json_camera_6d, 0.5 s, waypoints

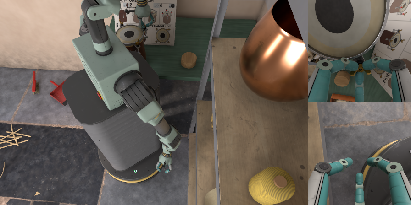R 66 463 1484, -11 81 57, -74 -45 50, 36, tips 0 -26 146, 22 13 147, -22 13 147. L -57 -459 1289, 5 53 84, -60 -66 45, 12, tips 0 16 132, 10 -6 132, -13 -8 132. Base. Camera 1839, -4 -53 -85
{"right": {"position": [0.066, 0.463, 1.484], "rotation": [-0.667, 0.363, -0.650, -0.736, -0.453, 0.502], "gripper": 0.036, "thumb": [0.000, -0.026, 0.146], "index": [0.022, 0.013, 0.147], "middle": [-0.022, 0.013, 0.147]}, "left": {"position": [-0.057, -0.459, 1.289], "rotation": [-0.802, 0.525, -0.286, -0.595, -0.663, 0.454], "gripper": 0.012, "thumb": [0.000, 0.016, 0.132], "index": [0.010, -0.006, 0.132], "middle": [-0.013, -0.008, 0.132]}, "base": [0.000, 0.000, 0.000]}

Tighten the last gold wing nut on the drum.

{"right": {"position": [0.066, 0.463, 1.485], "rotation": [-0.667, 0.364, -0.650, -0.736, -0.454, 0.502], "gripper": 0.036, "thumb": [0.000, -0.026, 0.147], "index": [0.023, 0.013, 0.147], "middle": [-0.022, 0.013, 0.147]}, "left": {"position": [-0.058, -0.461, 1.291], "rotation": [-0.795, -0.495, 0.350, 0.605, -0.689, 0.400], "gripper": 0.000, "thumb": [0.000, 0.007, 0.126], "index": [-0.001, 0.000, 0.123], "middle": [0.000, 0.000, 0.123]}, "base": [0.000, 0.000, 0.000]}
